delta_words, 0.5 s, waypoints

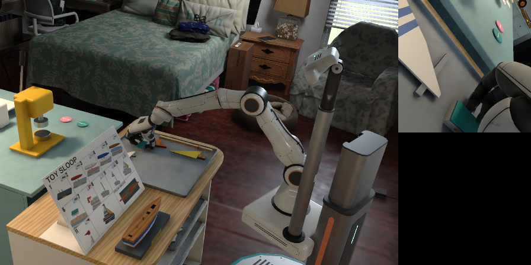R -186 1063 1754, 11 95 29, -93 0 36, 18, tips 24 38 155, 25 93 157, 9 62 105, -14 57 94, -30 55 85. Base. Camera 1070, 4 48 88, 100 -9 0

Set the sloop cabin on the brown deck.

R up 8 tipaway 0 close 17t501505498i501494497m500499491r500500492l501502493 B500500500
